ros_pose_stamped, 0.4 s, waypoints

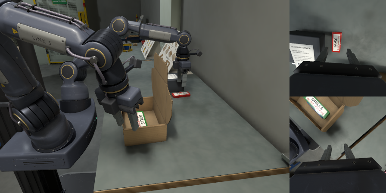R 374 -326 164, 14 22 -97, 84 -55 0, 41. L 627 163 84, 0 0 -100, 14 -99 0, 61. Base. Camera 419 -777 462, 1 90 -43, 100 -3 -3
right_pose: {position: {x: 0.3737, y: -0.3255, z: 0.1637}, orientation: {x: -0.871, y: -0.473, z: -0.115, w: 0.061}}
right_gripper: {position: 0.0405}
left_pose: {position: {x: 0.6272, y: 0.1629, z: 0.0845}, orientation: {x: 0.998, y: 0.071, z: -0.002, w: 0.001}}
left_gripper: {position: 0.0606}
base: {forward: 0.0000, left: 0.0000, turn_left: 0.000}

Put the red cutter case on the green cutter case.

right_pose: {position: {x: 0.3743, y: -0.3252, z: 0.1634}, orientation: {x: -0.871, y: -0.473, z: -0.114, w: 0.062}}
left_pose: {position: {x: 0.6301, y: 0.1630, z: 0.0147}, orientation: {x: 0.996, y: 0.086, z: -0.002, w: 0.001}}
left_gripper: {position: 0.0576}
base: {forward: 0.0002, left: 0.0002, turn_left: 0.000}
